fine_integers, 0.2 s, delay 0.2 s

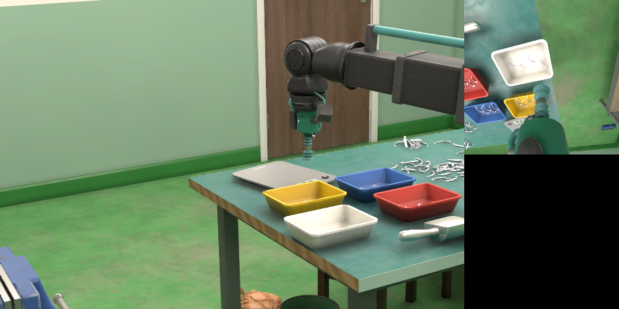R 662 235 172, 0 0 -100, 0 100 0, 40. Camera -526 991 568, 86 -43 -26, -46 -89 -3
66197,23465,17220,17,-31403,-24,4000

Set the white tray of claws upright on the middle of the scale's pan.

65186,18035,9293,13,-31416,2,4000
